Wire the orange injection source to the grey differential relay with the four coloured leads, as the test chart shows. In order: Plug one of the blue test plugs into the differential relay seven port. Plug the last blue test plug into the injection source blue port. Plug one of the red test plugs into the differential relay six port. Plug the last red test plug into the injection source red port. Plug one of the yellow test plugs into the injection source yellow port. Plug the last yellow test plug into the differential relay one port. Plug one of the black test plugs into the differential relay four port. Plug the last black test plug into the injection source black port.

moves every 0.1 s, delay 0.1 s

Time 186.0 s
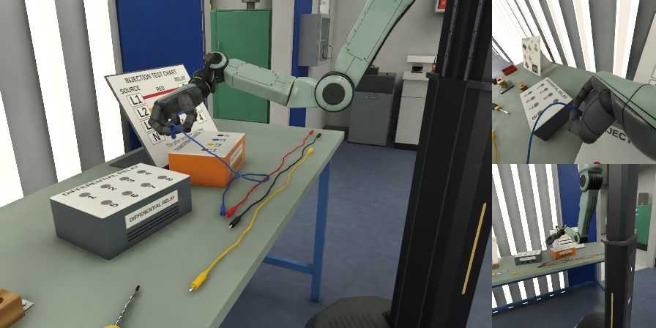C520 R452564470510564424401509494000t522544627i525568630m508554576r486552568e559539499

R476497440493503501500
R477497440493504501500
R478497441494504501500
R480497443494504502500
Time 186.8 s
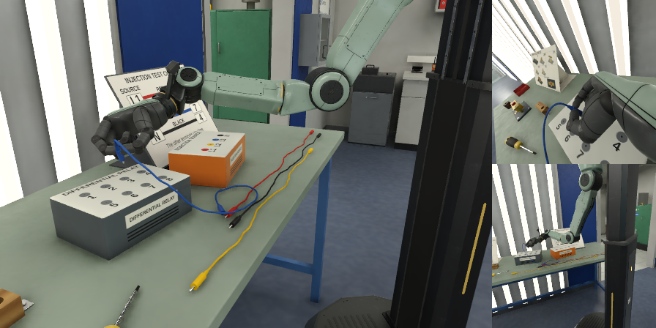C520 R436561424502551414400507501000t522544627i525568630m508554576r486552568e550536484

R496499489
hold
R500500500i505479485
hold
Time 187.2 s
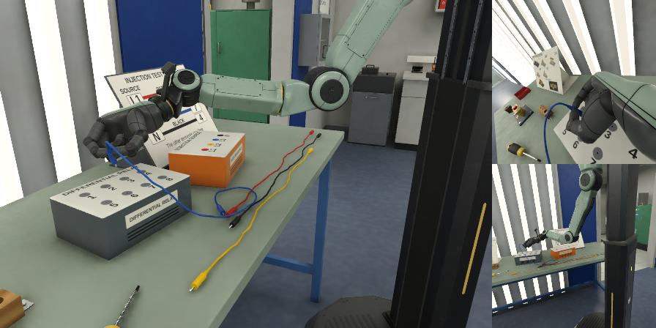C520 R435560421501550413400506503000t522544627i525568630m508554576r486552568e550535483

hold
hold
hold
R506501502
R513501504
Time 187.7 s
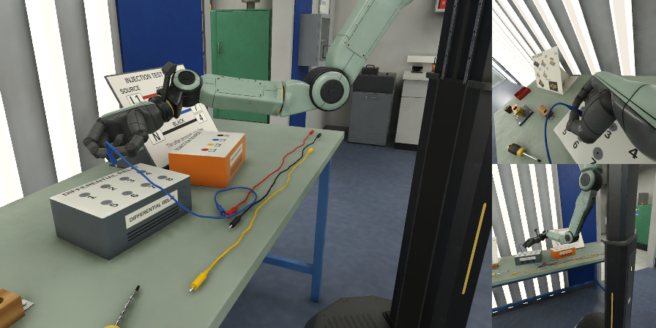C520 R435560421500550413400506503000t522544627i525567630m508554576r486552568e551536483

R518502505
R521503506
R523505506
R523507506
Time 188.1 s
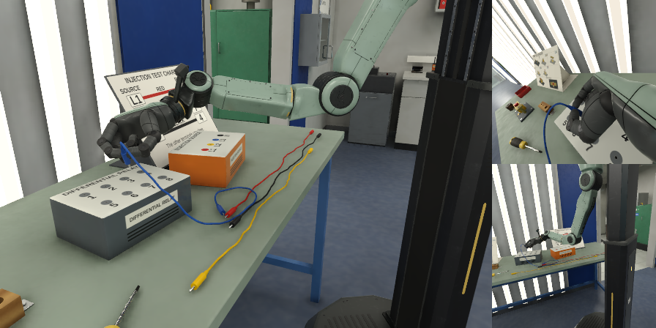C520 R443562424500550414400506503000t522544627i525567630m508554576r486552568e560540485

R514512504
R505516501
R500514500
R500511500
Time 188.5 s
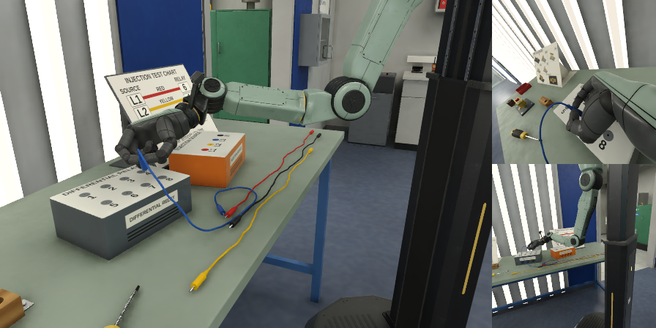C520 R449567425500550413400506503000t522544627i525567630m508554576r486552568e564542485

R500506501
hold
hold
hold
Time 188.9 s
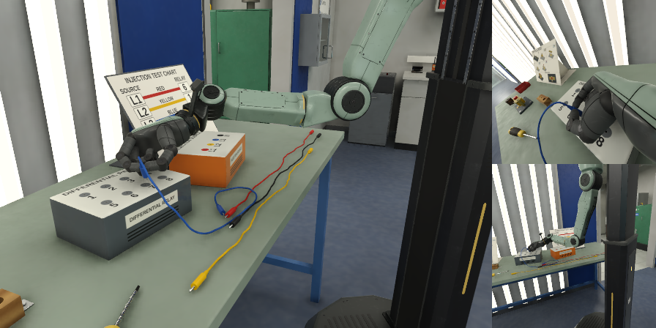C520 R449569426500550413400506503000t522544627i525567630m508554576r486552568e564542486

hold
R499504497500500502500t504518492i505479484
R498507494500499503500
R498507495
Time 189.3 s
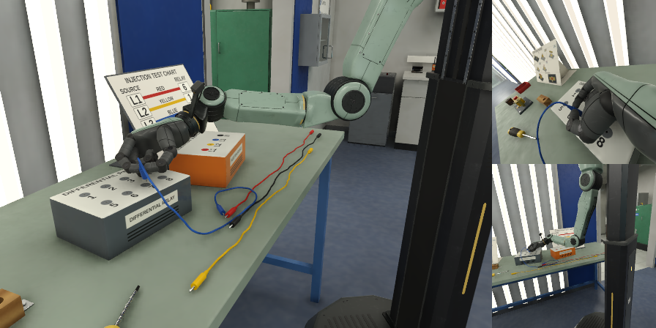C520 R448571424500550413400504502000t522544628i525567630m508554576r486552568e564542485

R498504498
R499503501
R500503502
R501502502
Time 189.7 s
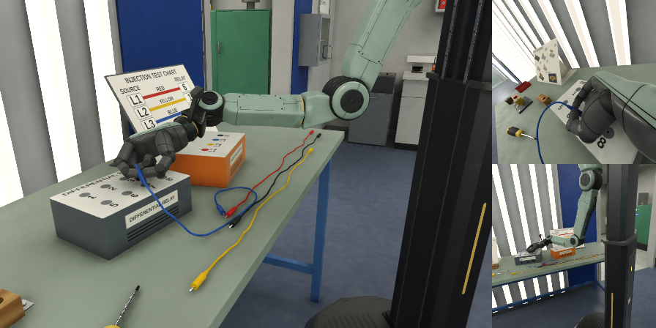C520 R448572424500550413400503502000t523544628i525567630m508554576r486552568e563541485

R501502503
R500502505
R500502507
R501503508501500500500
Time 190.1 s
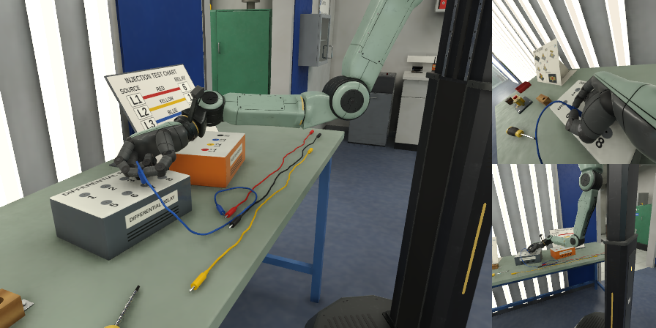C520 R447572425500550413400503502000t523544628i525567630m508554576r486552568e563542485

R501503509502500499500
R501503509505500499500
R501503510507501499500
R502503511510501499500
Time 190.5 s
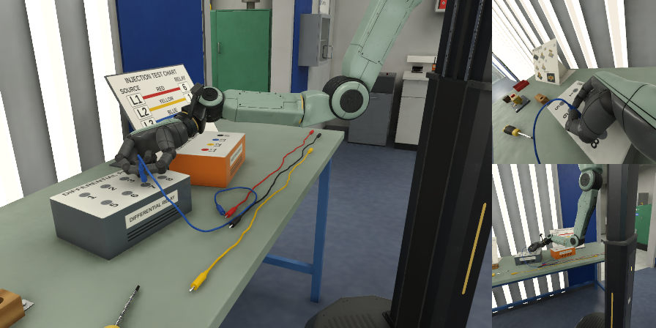C520 R447572428500555417400503502000t524543629i525568630m508554576r486552568e563542486

R502502511513500499500
R502503507511500499500
R502503502508500499500
R502503499
